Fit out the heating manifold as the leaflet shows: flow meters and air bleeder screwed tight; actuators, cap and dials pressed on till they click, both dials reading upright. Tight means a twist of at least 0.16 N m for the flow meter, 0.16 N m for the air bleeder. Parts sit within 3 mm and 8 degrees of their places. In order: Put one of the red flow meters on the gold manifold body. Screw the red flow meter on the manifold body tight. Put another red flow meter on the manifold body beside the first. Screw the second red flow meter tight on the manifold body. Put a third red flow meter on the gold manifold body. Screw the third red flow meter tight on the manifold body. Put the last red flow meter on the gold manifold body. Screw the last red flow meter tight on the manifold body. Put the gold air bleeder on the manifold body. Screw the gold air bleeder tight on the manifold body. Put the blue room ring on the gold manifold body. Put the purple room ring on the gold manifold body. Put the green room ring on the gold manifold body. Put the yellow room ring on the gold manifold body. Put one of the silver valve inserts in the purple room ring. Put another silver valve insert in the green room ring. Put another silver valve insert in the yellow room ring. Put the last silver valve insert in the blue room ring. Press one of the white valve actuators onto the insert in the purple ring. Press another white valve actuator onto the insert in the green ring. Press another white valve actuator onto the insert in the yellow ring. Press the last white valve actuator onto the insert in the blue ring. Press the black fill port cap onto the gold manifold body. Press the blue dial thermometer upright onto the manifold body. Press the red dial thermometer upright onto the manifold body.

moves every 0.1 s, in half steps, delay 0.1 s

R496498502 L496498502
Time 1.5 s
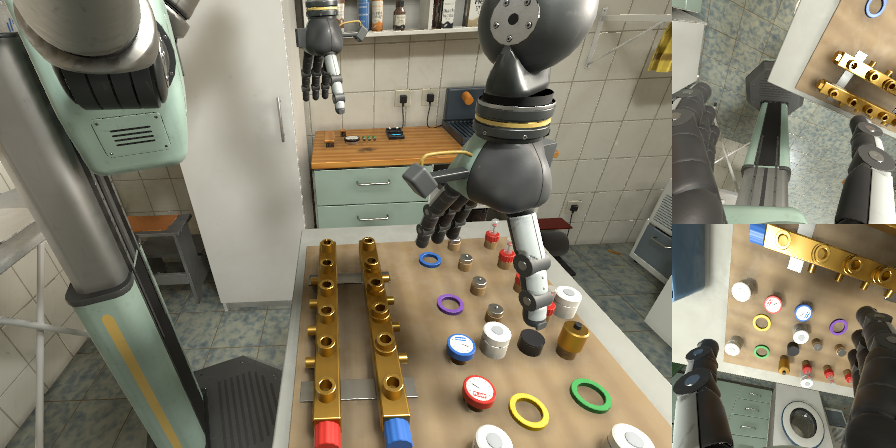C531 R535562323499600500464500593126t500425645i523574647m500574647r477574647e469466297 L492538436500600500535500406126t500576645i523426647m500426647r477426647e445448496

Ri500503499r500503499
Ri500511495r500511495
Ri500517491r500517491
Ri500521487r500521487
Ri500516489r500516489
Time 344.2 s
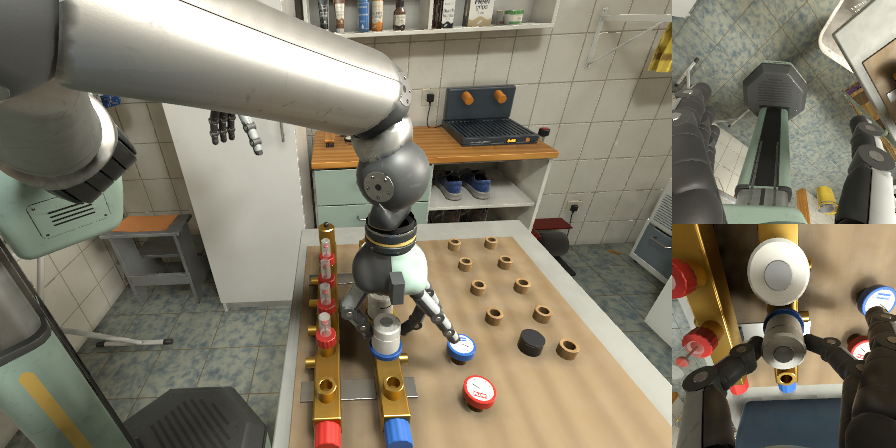C531 R512596333500600500600500504032t500474644i523581644m500524645r477587641e458495289 L439562446500600500571500430126t500576645i523426647m500426647r477426647e372472480

hold
Rt500526490m500464483
hold
R496496500t500524491m500466485
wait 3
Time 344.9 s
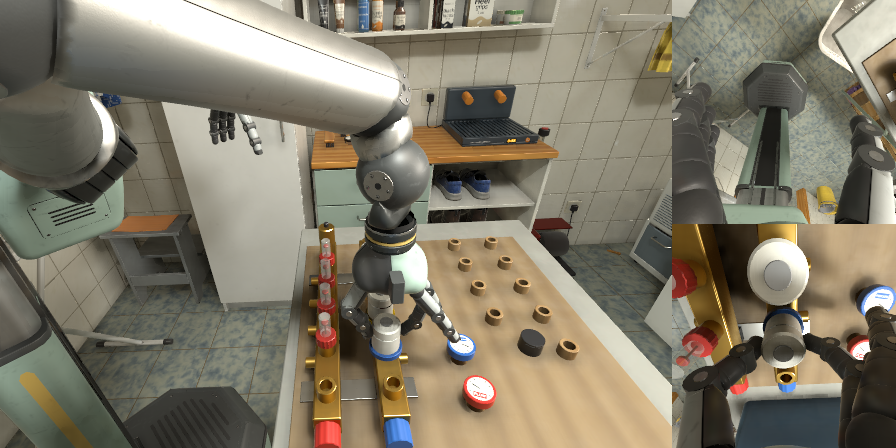C531 R512596333500600500600500504032t500473644i523581644m500524646r477587641e458495289 L439562446500600500571500430126t500576645i523426647m500426647r477426647e372472480

R496498500500500500500
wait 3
Rm500467485
R497494499t500511497m500483495
R497492499t500499500m500499500
R497492499m500501500
hold
R496494500t500500499
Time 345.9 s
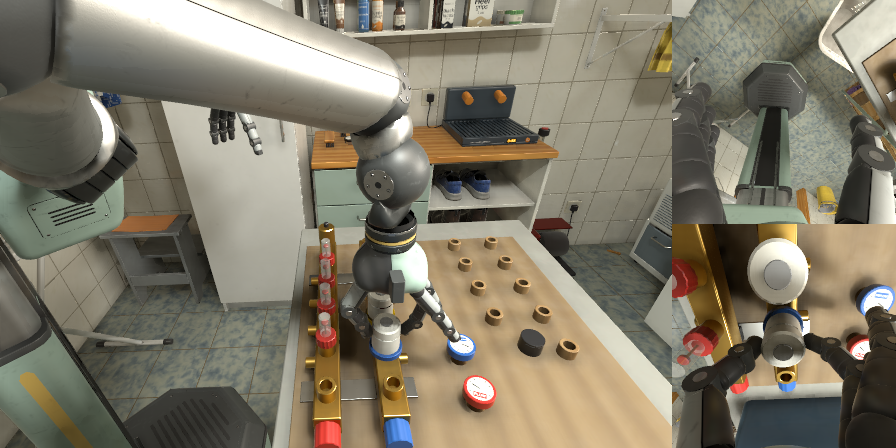C531 R512595333500600500600500504036t500471645i523581644m500526646r477587641e458494289 L439562446500600500571500430126t500576645i523426647m500426647r477426647e372472480

Rt500499500m500501500
Rt500495500i500503499m500505500r500502499
Rt500493500i500512493m500507500r500508494
Rt500495500i500512492
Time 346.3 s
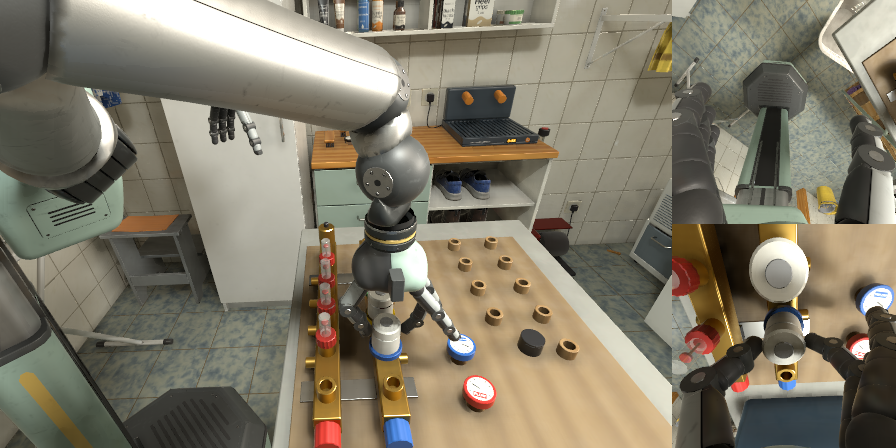C531 R512595333500600500600500504040t500470644i523582644m500528646r477588641e458494289 L439562446500600500571500430126t500576645i523426647m500426647r477426647e372472480

Ri500509494m500503500r500507495
Ri500509493r500509493
Ri500510492r500507494
R497498499
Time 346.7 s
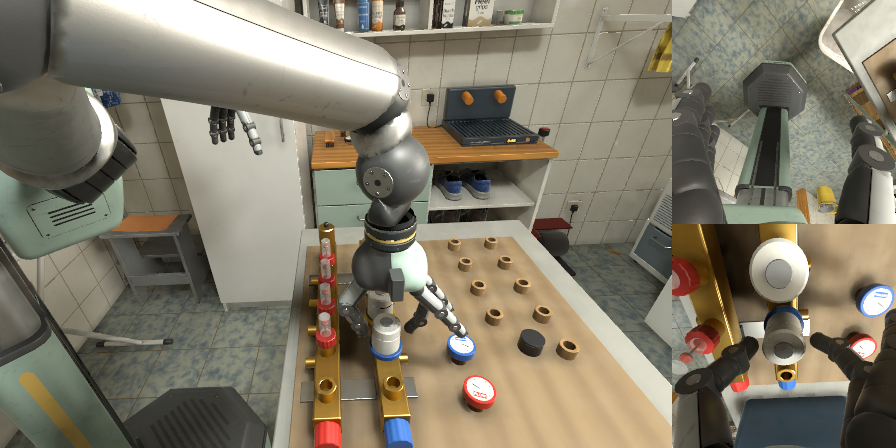C531 R512595333500600500600500504049t500466644i523596635m500533646r477599633e458494289 L439562446500600500571500430126t500576645i523426647m500426647r477426647e372472480

Rr500503497
R497494499r500504496
R497490499i500501499r500504496
R496484502i500501499r500503497
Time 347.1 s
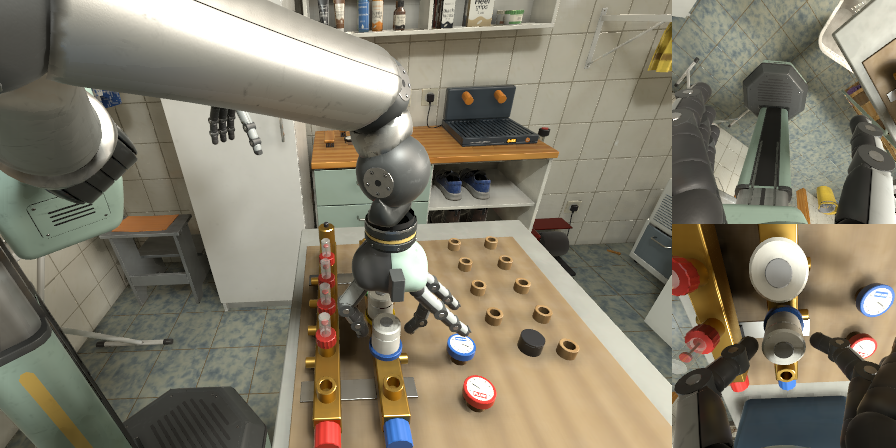C531 R512594332500600500600500504050t500466644i523602630m500533646r477599632e458494289 L439562446500600500571500430126t500576645i523426647m500426647r477426647e372472480

R496478502
R509462501500484500500r500502498
R529442503500460500500e508472525
R558448508500436500500e529466547
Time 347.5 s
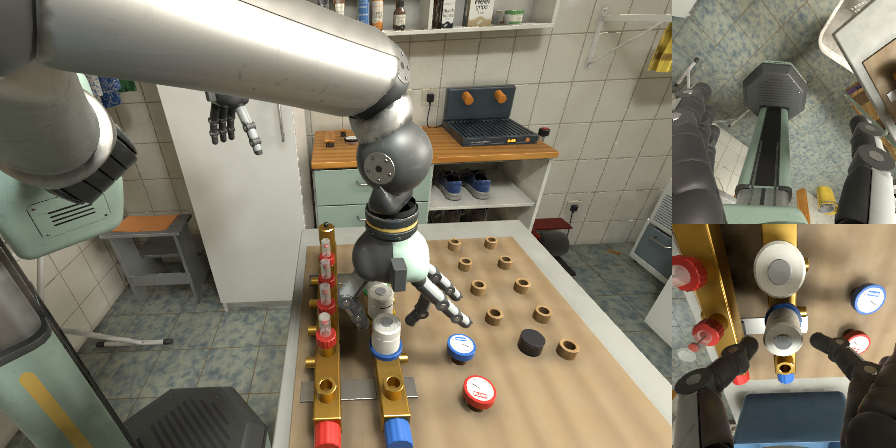C531 R513590333500600500600500508050t500466644i523602629m500533646r477599633e457492290 L439562446500600500571500430126t500576645i523426647m500426647r477426647e372472480

R582476515500420500500r500503498e555480562
R598504517500414500500e570496568
R602520515499414498500r500504496e573504573
R600528514499416498500e571510579
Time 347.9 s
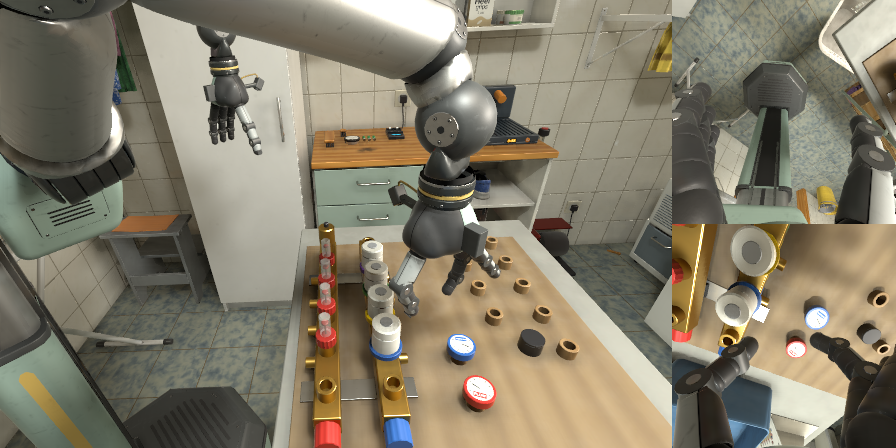C531 R530584335499600500580500559050t500466644i523602629m500533646r477600632e467487302 L439562446500600500571500430126t500576645i523426647m500426647r477426647e372472480

R594534512499420498500e568514584
R592538513501422497500e566522587
R590542512500426496500
R585546511500428496500
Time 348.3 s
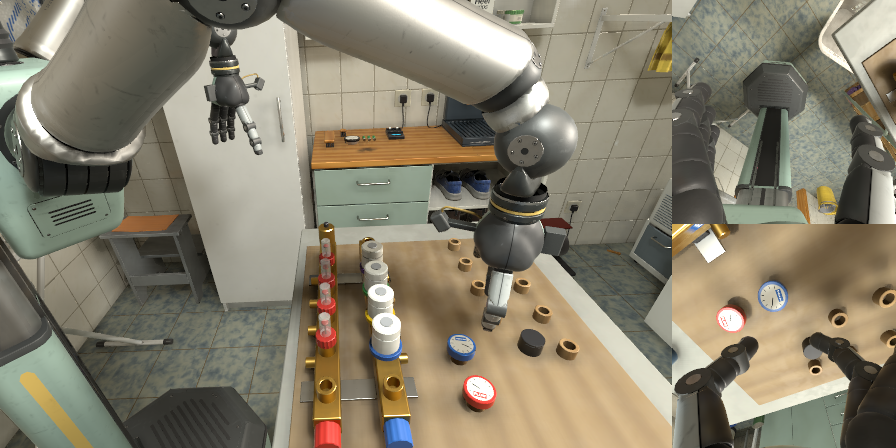C531 R552592338499600500532500595050t500465644i523602629m500533646r477602629e482490320 L439562446500600500571500430126t500576645i523426647m500426647r477426647e372472480

R578550510501430497500
R560546507499444498500
R536538504498466496500
R517522504500482496500
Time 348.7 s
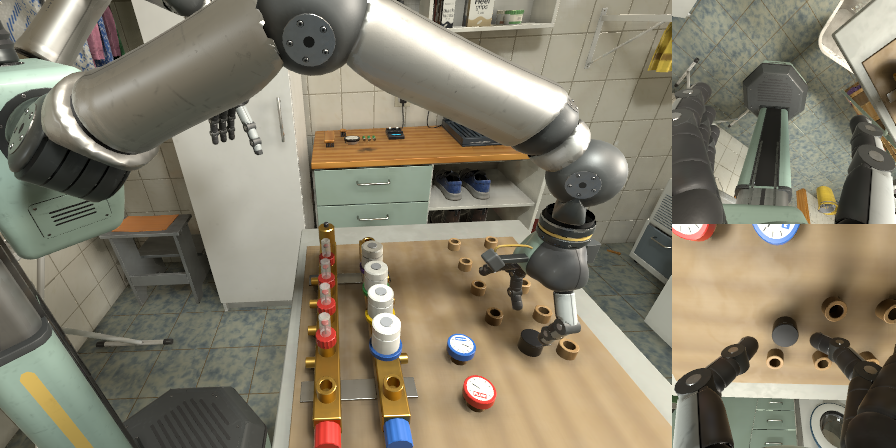C531 R569603341499600500483500598050t500465644i523602629m500533646r477602629e493501337 L439562446500600500571500430126t500576645i523426647m500426647r477426647e372472480

R503506501
hold
hold
R496500500
